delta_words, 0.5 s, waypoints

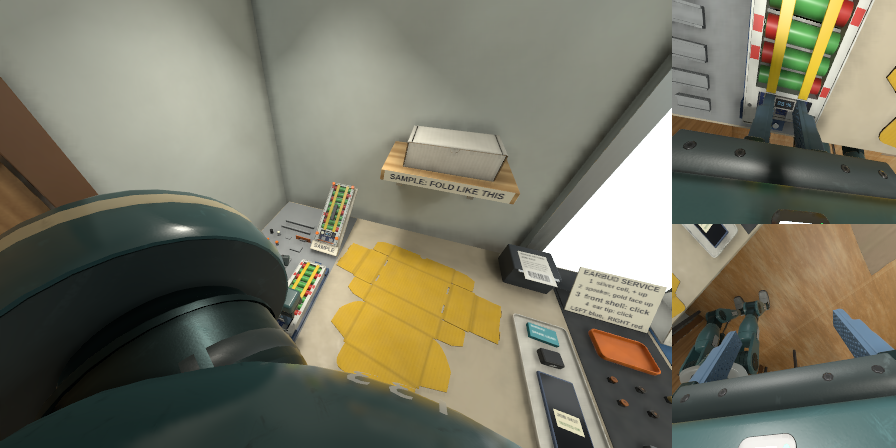R 455 211 -199, 0 100 0, 68 0 -73, 110. L -142 575 284, 0 100 0, 93 0 -36, 23. Base. Head 47 41. Camera 611, 0 66 75, 100 0 0

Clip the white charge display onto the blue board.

R right 0 L down 12 tipaway 0 close 10 B500500500 E500500
